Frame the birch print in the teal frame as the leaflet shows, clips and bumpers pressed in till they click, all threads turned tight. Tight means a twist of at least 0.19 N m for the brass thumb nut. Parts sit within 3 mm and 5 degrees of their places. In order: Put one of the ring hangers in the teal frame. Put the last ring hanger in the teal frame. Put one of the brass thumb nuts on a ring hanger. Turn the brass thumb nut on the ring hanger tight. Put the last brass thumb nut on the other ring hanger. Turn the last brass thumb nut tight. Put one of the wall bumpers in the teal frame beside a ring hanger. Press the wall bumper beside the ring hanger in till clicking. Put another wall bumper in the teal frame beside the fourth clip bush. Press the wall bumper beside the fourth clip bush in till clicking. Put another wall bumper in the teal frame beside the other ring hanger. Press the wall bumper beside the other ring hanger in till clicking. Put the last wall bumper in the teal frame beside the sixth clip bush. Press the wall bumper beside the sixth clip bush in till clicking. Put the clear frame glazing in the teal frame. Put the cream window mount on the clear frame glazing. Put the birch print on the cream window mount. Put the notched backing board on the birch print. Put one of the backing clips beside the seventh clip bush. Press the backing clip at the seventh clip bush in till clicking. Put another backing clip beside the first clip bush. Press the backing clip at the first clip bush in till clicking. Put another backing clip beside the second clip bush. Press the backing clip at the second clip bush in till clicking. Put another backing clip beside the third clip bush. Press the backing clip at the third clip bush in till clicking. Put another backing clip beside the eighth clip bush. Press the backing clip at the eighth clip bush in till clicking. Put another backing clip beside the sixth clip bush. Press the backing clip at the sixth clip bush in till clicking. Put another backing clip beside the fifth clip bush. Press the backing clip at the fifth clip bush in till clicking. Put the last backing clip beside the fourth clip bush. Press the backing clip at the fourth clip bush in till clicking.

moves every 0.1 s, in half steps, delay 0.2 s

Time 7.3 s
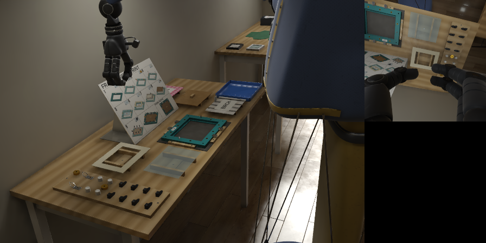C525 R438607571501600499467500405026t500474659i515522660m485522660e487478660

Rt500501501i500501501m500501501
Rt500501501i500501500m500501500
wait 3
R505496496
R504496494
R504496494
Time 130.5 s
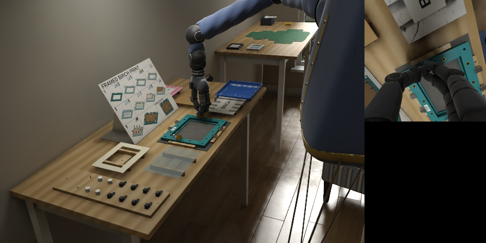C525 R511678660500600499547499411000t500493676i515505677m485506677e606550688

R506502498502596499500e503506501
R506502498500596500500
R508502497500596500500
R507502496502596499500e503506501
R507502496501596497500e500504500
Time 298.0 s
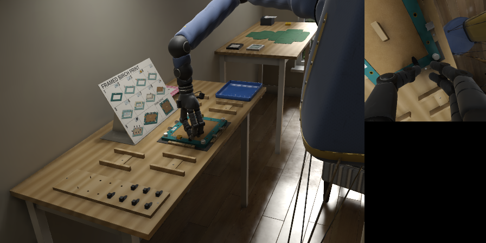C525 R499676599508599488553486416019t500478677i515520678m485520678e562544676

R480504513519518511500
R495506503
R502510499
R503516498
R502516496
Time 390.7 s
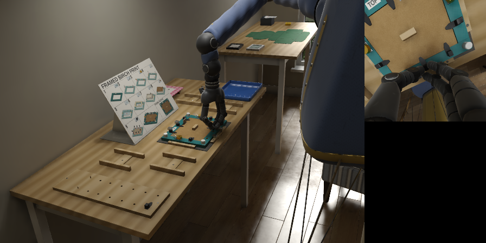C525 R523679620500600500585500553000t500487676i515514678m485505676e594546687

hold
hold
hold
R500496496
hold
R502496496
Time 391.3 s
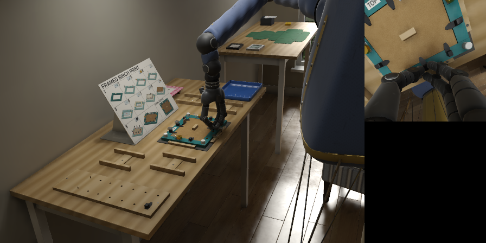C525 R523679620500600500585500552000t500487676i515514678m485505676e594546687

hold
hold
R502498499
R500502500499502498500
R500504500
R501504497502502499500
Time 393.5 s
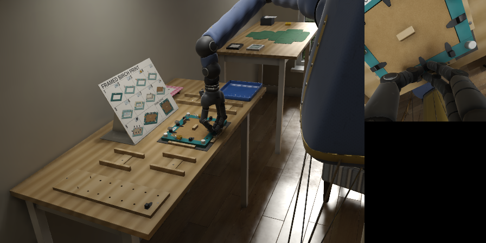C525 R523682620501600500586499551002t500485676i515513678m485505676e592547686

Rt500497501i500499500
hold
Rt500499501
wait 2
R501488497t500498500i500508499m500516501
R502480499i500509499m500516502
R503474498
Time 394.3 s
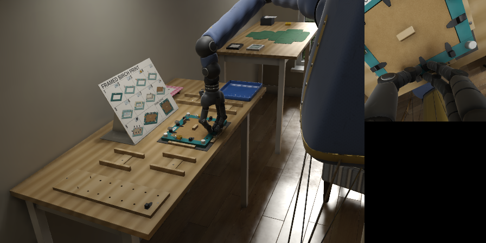C525 R523682620501600500586499551006t500481677i515514679m485505676e592547686

R506474501502500496500i500502500
R513482513509500485500
R519490521514500477500
R513494513511500484500
hold
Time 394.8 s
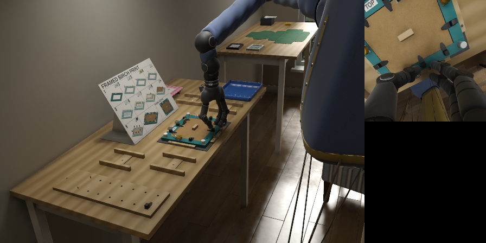C525 R525677622505600503586494551019t500479676i515521678m485520678e590545686

R504498500
hold
hold
hold
R501500497
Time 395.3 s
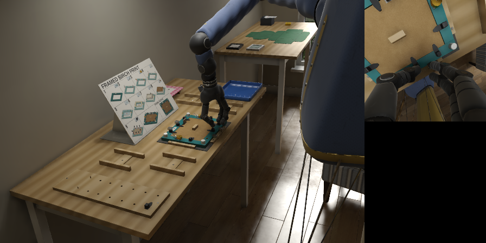C525 R527677624512599507585486551019t500479676i515521678m485520678e585544685

R501504497e500498500
R501506497
R501504497
R502506496
R503510498
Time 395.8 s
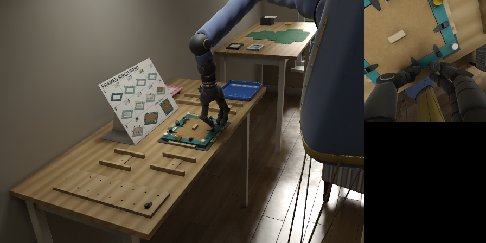C525 R526678624512599507585486551019t500479676i515521678m485520678e584544684

R503512498t500498502
R504514500t500496502
R504516500
R507518500t500494503
Rt500493504
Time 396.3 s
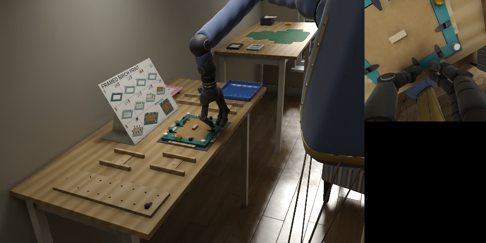C525 R526678623511599507585487551016t500482675i515521678m485520678e584544684

Rt500491505
Rt500490505
Rt500489505
R507516500t500488505
R507504500t500487505
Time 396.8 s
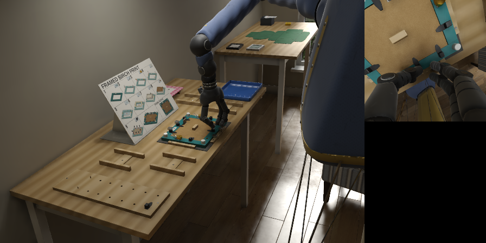C525 R526678623511599507585488551015t500483675i515521678m485520678e585545684

R505488497t500486505
R495466482502506499500t500487504
R483448459503514501500t500491502
R467458426503524501500t500504498e427476476
R449482399504532502500t500508497
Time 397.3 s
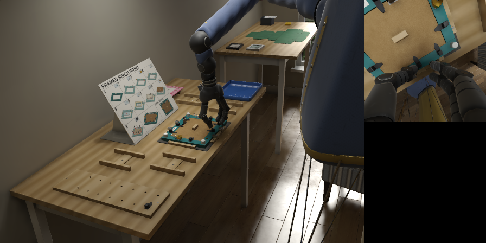C525 R525674622511599506587487548029t500469680i515521678m485520678e584543684

R442496388502538503500
R442498385502540506500t500504499e392506451
R445498386502540506500e392506444
R442496385502540506500e393508438
R442498385500540504500t500501500e396510431
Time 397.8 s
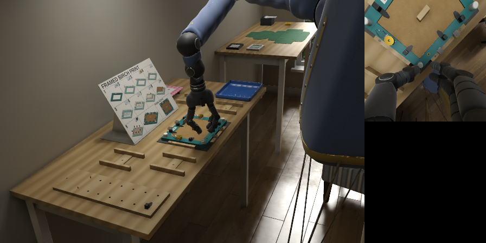C525 R511670594509599506598490517021t500476677i515521678m485520678e556540673

R443498382500540504500
R443498382502540506500
R442498385502540506500e415516424
R441498386499540506500e422512420
R442498385499540506500
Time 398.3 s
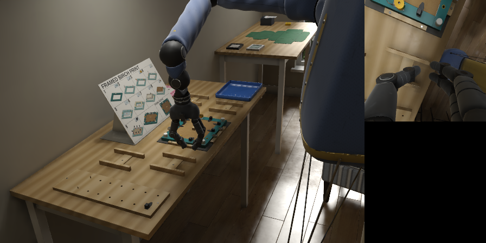C525 R494670562507600505598494479020t500478677i515521678m485520678e526543652

R441496383499540506500
R444500384499540506500
R443498387499540506500e436488405
R445498390500540504500e438472397
R443500387500540504500e445498397
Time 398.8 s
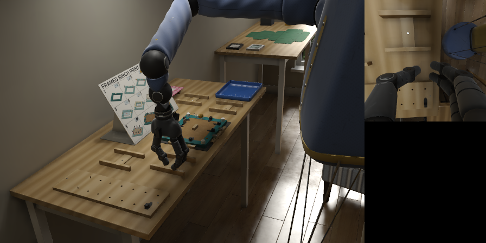C525 R477671531504600502583497444020t500478677i515521678m485520678e504547628

R443508387499538506500e455524408
R443516394499536506500
R453536404498534504500
R468536432498524504500
R483522463498512504500
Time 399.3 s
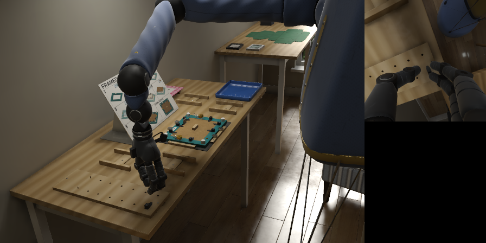C525 R462674501502600501557500418020t500478677i515521678m485520678e489548599

R496510486499504503500
R501502497
hold
hold
hold
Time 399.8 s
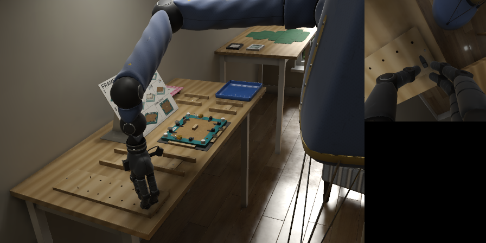C525 R458678494501600500550500413020t500478677i515521678m485520678e486554590

R501498497
R501502497
R501512497
R499518498
R499518498
R501514497
R502510496499502503500
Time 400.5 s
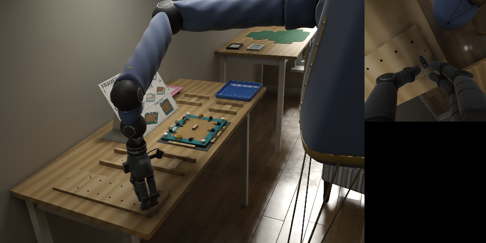C525 R458681494501600500550500413020t500478677i515521678m485520678e486556589

R502506496
R502502499500500500500
hold
hold
Rt500503500i500498501m500496500
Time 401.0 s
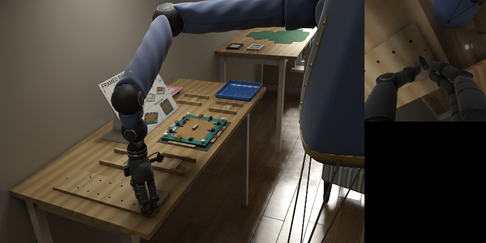C525 R457683494500600500549500413020t500478677i515521678m485520678e486558589

Rt500505500i500496501m500494500
Ri500495500
Rt500505500i500494500m500494500
Rt500505500i500494500m500494500
Rt500505500i500495500m500494500
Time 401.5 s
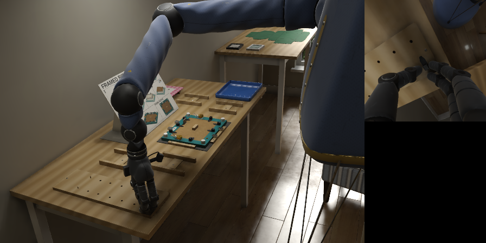C525 R457683494500600500549500413012t500482677i515517678m485515678e486558589

Rt500505500i500494500m500494500
Rt500502499i500498499m500499499
R502502496t500504498i500496498m500498498
Rt500506497i500495497m500498498
hold
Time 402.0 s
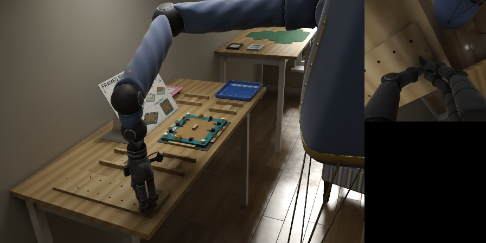C525 R457683494500600500549500413003t500485677i515513679m485508678e486558589

Ri500494498m500498499
R501498497
R501494497m500499500
R501488497
R503480498
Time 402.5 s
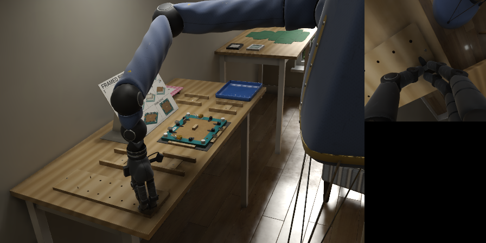C525 R457683494500600500549500413001t500486676i515513678m485506676e486558589

R504470500e499478503
R505450508500496500500
R512432523500490500500
R528442551500478500500e516412542
R546468578500466500500e526418562
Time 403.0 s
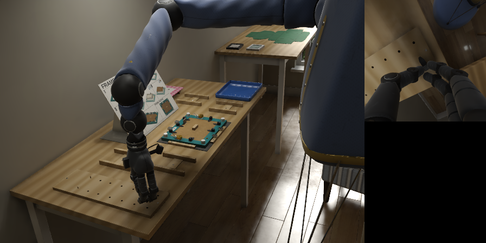C525 R458675495500600500551500414000t500487676i515513679m485506676e487553591

R552484595500460500500e537454583
R556496602501458497500e545492599
R557498606501456497500e553504608
R558498608502454499500e558496605
R560498607500454500500e564486599
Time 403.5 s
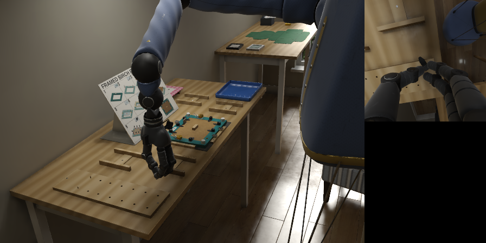C525 R471668519500600499577500436000t500487676i515513679m485506676e495538611

R560498604502454499500
R558498605502454499500
R558498608502454499500t500504499i500492497e583488599
R558498608500454500500e591484596
R557498606500454500500
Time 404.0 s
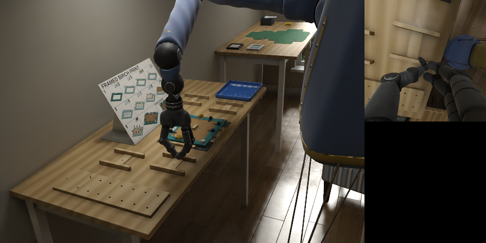C525 R487668549499600500597501475000t500487676i515513679m485506676e513535638

R558498605502454499500
R560498607502454499500
R558498605502456499500e616496580
R558498605502456499500e622498574
R554504601502456499500e618504564
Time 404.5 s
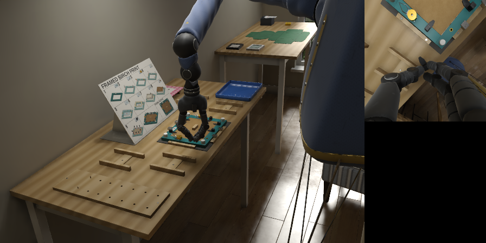C525 R503669580499600499598501519000t500486676i515513679m485506676e541532663

R551516591502460499500e610514555
R537532564500470500500e585544540
R521544536502482499500e553568527
R508538516e526556514
R501522502
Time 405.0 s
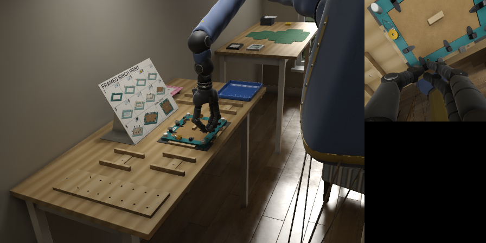C525 R515674603500600499586501551000t500486676i515513679m485506676e570536679

R502508496501500502500
hold
hold
hold
hold
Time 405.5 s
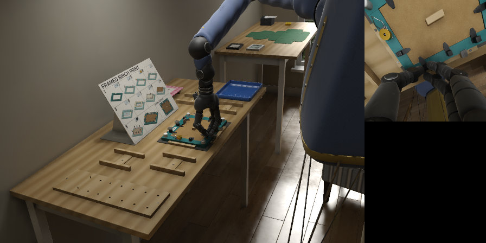C525 R516679604500600500585500552000t500486676i515513679m485506676e573543681

R500502496
R500504496
R500504496500502500500
R500502496
R502502496
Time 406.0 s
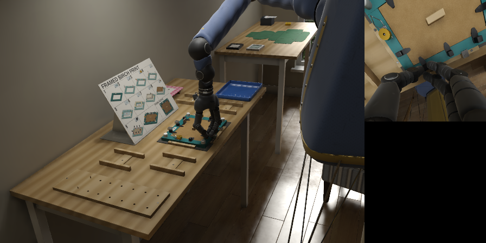C525 R516680604500600500585500552000t500486676i515513679m485506676e573544681

R502504496
R501504497
R501496497
hold
hold
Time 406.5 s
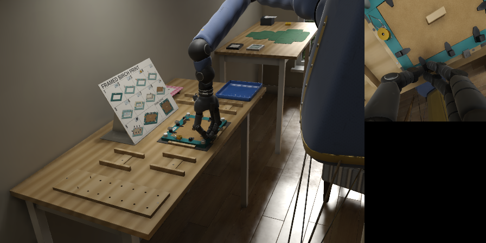C525 R516681604500600500586500552000t500487676i515513678m485506676e572545680

hold
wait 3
R501500497
hold
hold
R502496499
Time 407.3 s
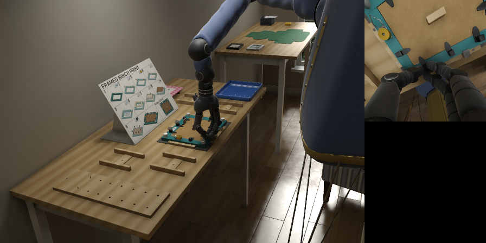C525 R515681604500600500586500552000t500486676i515513678m485506676e572545680

R502492499
hold
hold
hold
hold
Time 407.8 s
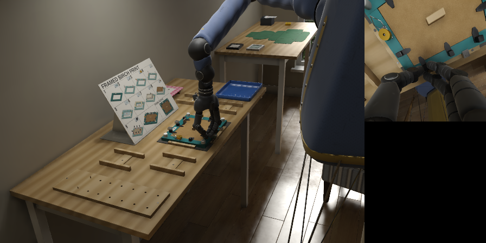C525 R515680604500600500586500552000t500486676i515513678m485506676e572544681

hold
R503498498
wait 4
R502498496502496499500
R503500498
R501502497
R501502497
R501500497
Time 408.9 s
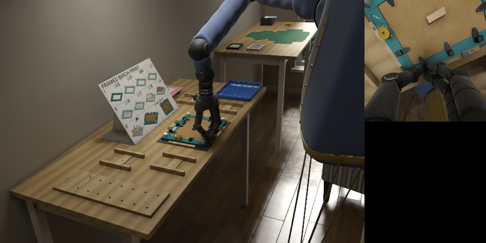C525 R516680604500600500585500553000t500486676i515513678m485506676e572544680

hold
hold
hold
hold
hold
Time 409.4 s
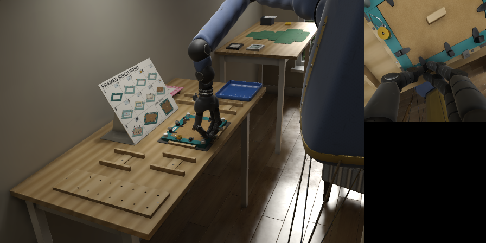C525 R516681604500600500585499553000t500486676i515513678m485506676e571545680

hold
hold
R501500497
hold
hold
hold
R501498497
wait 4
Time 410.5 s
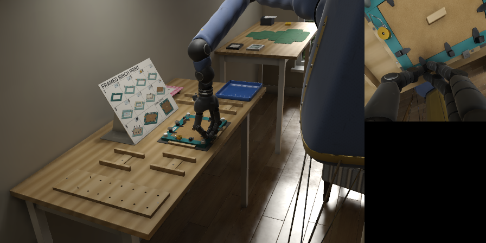C525 R516681604500600500585499553000t500486676i515513678m485506676e571545680

R502500499
R501498497
R500496496
hold
R502496499
R503494501
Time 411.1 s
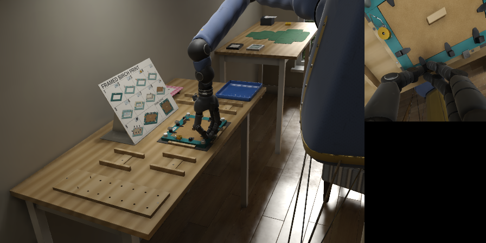C525 R515680604500600500585499553000t500486676i515513678m485506676e571545680

hold
hold
hold
R502500499
R502502499
hold
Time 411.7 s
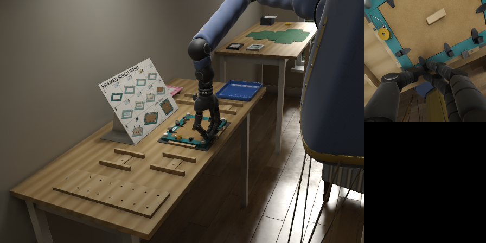C525 R516680604500600500585500553000t500486676i515513678m485506676e572544680

R502500496
R501500497
R499500498
hold
R502500499
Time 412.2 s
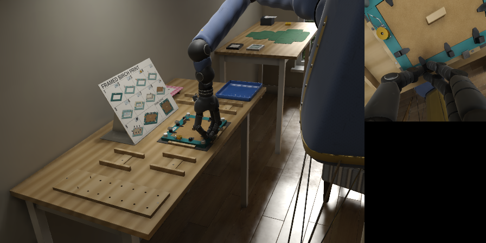C525 R516681604500600500585499553000t500486676i515513678m485506676e572545680

hold
R501500497499500498500
R501500497
R501500497498500501500
R501500497
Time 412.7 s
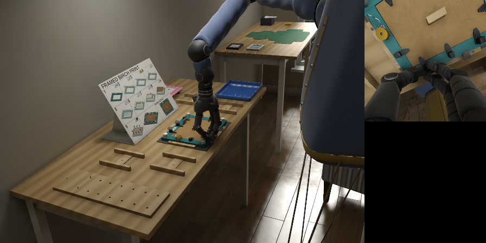C525 R516682605501600500585499553000t500486676i515512678m485506676e572545680

R502500499
R502502499
hold
hold
hold
